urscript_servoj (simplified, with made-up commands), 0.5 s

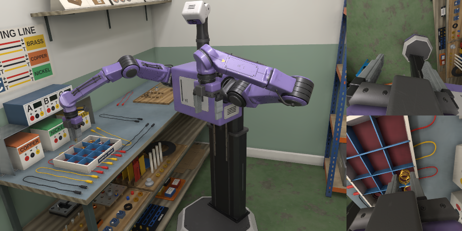R joints 118 -6 -34 65 58 -76 -32, 612 -375 88, -1 0 -100, 38 -92 0, 28. L joints 152 77 67 130 0 -142 111, 317 281 302, 0 0 -100, 0 -100 0, 94. Torso joints 712. Base. Camera 1055 1009 714, -57 -73 -37, -77 64 -8
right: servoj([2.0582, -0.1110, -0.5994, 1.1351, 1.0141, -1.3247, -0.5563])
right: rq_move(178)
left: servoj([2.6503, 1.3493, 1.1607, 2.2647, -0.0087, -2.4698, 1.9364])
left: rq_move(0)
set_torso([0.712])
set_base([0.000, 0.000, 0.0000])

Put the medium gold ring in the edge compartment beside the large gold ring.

right: servoj([1.9316, -0.0805, -0.5667, 0.9216, 0.9943, -1.3598, -0.4984])
right: rq_move(252)
left: servoj([2.6513, 1.3501, 1.1602, 2.2655, -0.0069, -2.4712, 1.9379])
set_base([0.000, 0.000, 0.0003])
